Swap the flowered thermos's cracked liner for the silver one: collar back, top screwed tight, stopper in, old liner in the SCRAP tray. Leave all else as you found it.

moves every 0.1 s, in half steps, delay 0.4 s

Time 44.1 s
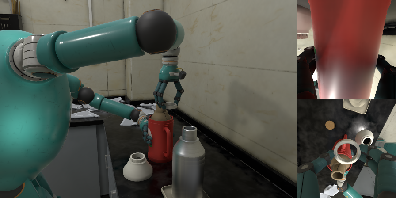C513 R521548440500600500414500449050t500466645i512534647m488533646e501488368 L513592471551517416585500552103t500560646i512440647m488441647e413557527

R525502400498526500500
R521500413500524500500
R517500434500518500500
R511500457500512500500
R504500479
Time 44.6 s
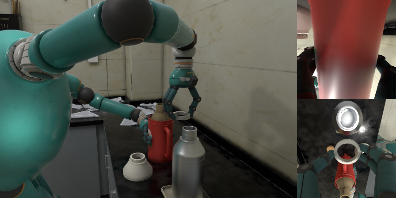C513 R528548414500600500404500471050t500466645i512534647m488533646e491484351 L513592471551517416585500552103t500560646i512440647m488441647e413557527

hold
hold
hold
R502502500
R504506497
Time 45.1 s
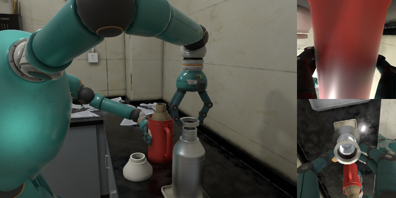C513 R531548400500600500402500483050t500466645i512534647m488533646e483481344 L513592471551517416585500552103t500560646i512440647m488441647e413557527

R503508495
R502510498
R500510500
R500510500
R500510500
R500512500
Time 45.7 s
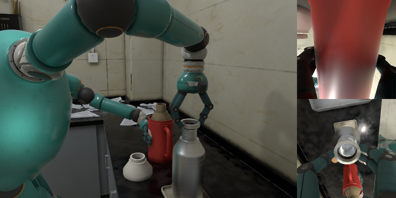C513 R532550400500600500402500482050t500466645i512534647m488533646e483481344 L513592471551517416585500552103t500560646i512440647m488441647e413557527

R500512500
R500510500
R500510500
R500510500
R500510500
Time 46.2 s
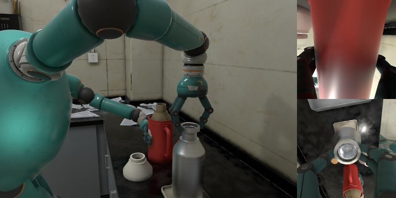C513 R532553400500600500402500482050t500466645i512534647m488533646e483482344 L513592471551517416585500552103t500560646i512440647m488441647e413557527

R500510500
R500512500
R500512500
R500510500
R500510500
